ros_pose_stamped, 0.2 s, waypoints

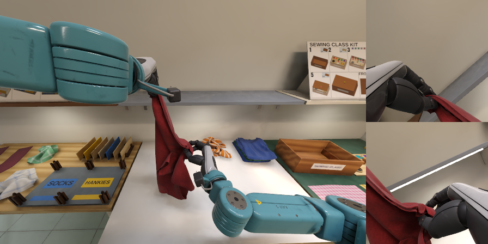R 513 -9 1071, 61 75 -26, 79 -56 26, 0, tips 22 51 119, 21 74 126, 5 43 107. L 526 85 1283, 67 1 -74, -74 -1 -67, 0, tips 16 -42 125, 22 -53 126, 3 -46 125. Base. Head 0 28. Camera 169 0 1368, 89 0 -46, 0 -100 0
right_pose: {position: {x: 0.5129, y: -0.0095, z: 1.0707}, orientation: {x: -0.667, y: -0.434, z: -0.578, w: 0.183}}
right_gripper: {position: 0.0000}
right_thumb: {thumb_x: 0.0220, thumb_y: 0.0513, thumb_z: 0.1189}
right_index: {index_x: 0.0208, index_y: 0.0738, index_z: 0.1256}
right_middle: {middle_x: 0.0050, middle_y: 0.0427, middle_z: 0.1069}
left_pose: {position: {x: 0.5258, y: 0.0852, z: 1.2829}, orientation: {x: -0.665, y: 0.654, z: -0.254, w: 0.256}}
left_gripper: {position: 0.0000}
left_thumb: {thumb_x: 0.0162, thumb_y: -0.0424, thumb_z: 0.1249}
left_index: {index_x: 0.0219, index_y: -0.0528, index_z: 0.1263}
left_middle: {middle_x: 0.0034, middle_y: -0.0463, middle_z: 0.1251}
base: {forward: 0.0000, left: 0.0000, turn_left: 0.000}
head: {pan: -0.001, tilt: 0.480}

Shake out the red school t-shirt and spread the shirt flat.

right_pose: {position: {x: 0.5145, y: 0.0103, z: 1.0592}, orientation: {x: -0.654, y: -0.399, z: -0.596, w: 0.242}}
right_thumb: {thumb_x: 0.0171, thumb_y: 0.0580, thumb_z: 0.1161}
right_index: {index_x: 0.0209, index_y: 0.0735, index_z: 0.1256}
right_middle: {middle_x: 0.0049, middle_y: 0.0361, middle_z: 0.1011}
left_pose: {position: {x: 0.5286, y: 0.0782, z: 1.2847}, orientation: {x: -0.667, y: 0.656, z: -0.248, w: 0.250}}
left_thumb: {thumb_x: 0.0185, thumb_y: -0.0743, thumb_z: 0.1088}
left_index: {index_x: 0.0188, index_y: -0.0300, index_z: 0.1152}
left_middle: {middle_x: 0.0047, middle_y: -0.0358, middle_z: 0.1191}
